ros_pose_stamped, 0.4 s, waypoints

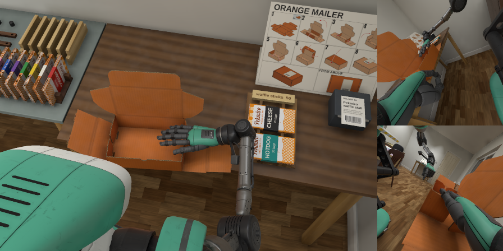R 480 -123 769, -18 45 -88, -4 88 46, 30, tips 56 104 74, 27 144 97, 4 153 102, -18 145 97, -40 123 85. L 296 187 775, 11 -17 -98, -50 84 -20, 0, tips 33 -78 94, 28 -110 121, 5 -40 64, -10 -38 59, -22 -37 54. Base. Camera -77 -252 1890, 51 11 -85, 20 -98 -1
right_pose: {position: {x: 0.4804, y: -0.1228, z: 0.7693}, orientation: {x: 0.042, y: -0.967, z: -0.236, w: 0.080}}
right_gripper: {position: 0.0297}
right_thumb: {thumb_x: 0.0561, thumb_y: 0.1038, thumb_z: 0.0744}
right_index: {index_x: 0.0269, index_y: 0.1436, index_z: 0.0970}
right_middle: {middle_x: 0.0045, middle_y: 0.1533, middle_z: 0.1020}
right_ring: {ring_x: -0.0177, ring_y: 0.1448, ring_z: 0.0971}
right_little: {little_x: -0.0402, little_y: 0.1231, little_z: 0.0849}
left_pose: {position: {x: 0.2957, y: 0.1869, z: 0.7753}, orientation: {x: -0.266, y: 0.959, z: -0.098, w: 0.029}}
left_gripper: {position: 0.0000}
left_thumb: {thumb_x: 0.0328, thumb_y: -0.0779, thumb_z: 0.0944}
left_index: {index_x: 0.0283, index_y: -0.1095, index_z: 0.1211}
left_middle: {middle_x: 0.0054, middle_y: -0.0403, middle_z: 0.0639}
left_ring: {ring_x: -0.0098, ring_y: -0.0376, ring_z: 0.0586}
left_little: {little_x: -0.0220, little_y: -0.0373, little_z: 0.0540}
base: {forward: 0.0000, left: 0.0000, turn_left: 0.000}

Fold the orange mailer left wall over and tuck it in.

right_pose: {position: {x: 0.4683, y: -0.1232, z: 0.7733}, orientation: {x: 0.021, y: -0.961, z: -0.228, w: 0.157}}
right_gripper: {position: 0.0332}
right_thumb: {thumb_x: 0.0605, thumb_y: 0.1002, thumb_z: 0.0773}
right_index: {index_x: 0.0268, index_y: 0.1438, index_z: 0.0968}
right_middle: {middle_x: 0.0045, middle_y: 0.1530, middle_z: 0.1022}
right_ring: {ring_x: -0.0176, ring_y: 0.1448, ring_z: 0.0970}
right_little: {little_x: -0.0404, little_y: 0.1209, little_z: 0.0874}
left_pose: {position: {x: 0.2958, y: 0.1864, z: 0.7756}, orientation: {x: -0.267, y: 0.958, z: -0.097, w: 0.028}}
left_thumb: {thumb_x: 0.0331, thumb_y: -0.0787, thumb_z: 0.0949}
left_index: {index_x: 0.0285, index_y: -0.1101, index_z: 0.1212}
left_middle: {middle_x: 0.0054, middle_y: -0.0403, middle_z: 0.0638}
left_little: {little_x: -0.0218, little_y: -0.0373, little_z: 0.0540}
base: {forward: 0.0005, left: -0.0005, turn_left: 0.000}
